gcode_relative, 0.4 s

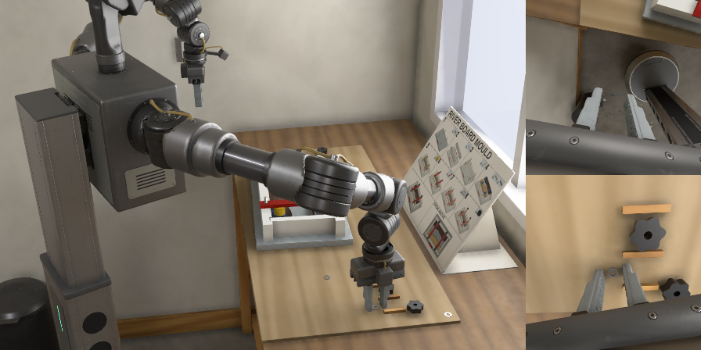R 408 -534 901, 0 0 -100, 97 -25 0, 26. L 402 297 1135, 0 0 -100, -48 -88 0, 32. Base. Camera -464 -1540 1904, 45 77 -45, 85 -52 -4

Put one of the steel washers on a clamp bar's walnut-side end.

T1 G91 G1 X0.0 Y0.0 Z0.0 A-0.1 B0.1 C0.0 S1.5
